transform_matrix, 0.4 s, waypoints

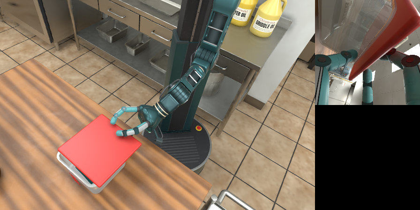R 420 -419 109, 36 -93 0, 0 0 100, 39, tips 0 -29 152, 24 14 152, -24 14 152. Camera 859 -409 752, -63 16 -76, 14 99 10
matrix: 0.933 0.002 0.360 0.420 0.360 0.001 -0.933 -0.419 -0.003 1.000 0.000 0.109; gripper: 0.039; thumb: 0.000 -0.029 0.152; index: 0.024 0.014 0.152; middle: -0.024 0.014 0.152

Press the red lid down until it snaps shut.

matrix: 0.933 0.018 0.359 0.402 0.360 -0.051 -0.932 -0.399 0.001 0.999 -0.054 0.115; gripper: 0.036; thumb: 0.000 -0.026 0.153; index: 0.023 0.014 0.152; middle: -0.023 0.013 0.152
